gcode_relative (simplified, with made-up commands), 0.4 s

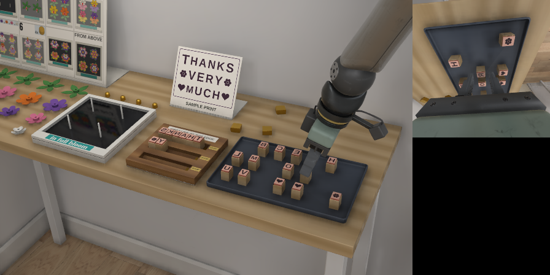R 450 -162 49, 29 0 -96, -2 100 0, 35. Base. Camera 204 720 705, 40 -74 -55, -89 -45 -4

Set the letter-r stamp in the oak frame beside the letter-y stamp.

G91 G1 X0.2 Y-0.4 Z-16.0
